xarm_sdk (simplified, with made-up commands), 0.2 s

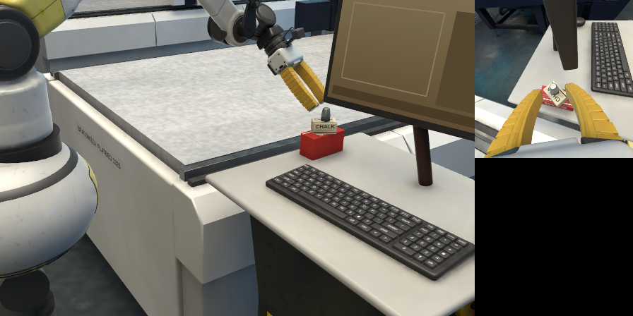R 766 -10 133, 29 -64 -71, -91 -42 0, 50. Camera -118 -939 553, 51 75 -41, 83 -56 1
arm.set_servo_cartesian([765.6, -9.9, 132.7, -179.8, -44.9, -65.5])
arm.set_gripper_position(381)

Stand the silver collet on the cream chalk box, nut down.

arm.set_servo_cartesian([752.3, 17.2, 162.7, -179.8, -44.9, -65.5])
arm.set_gripper_position(379)
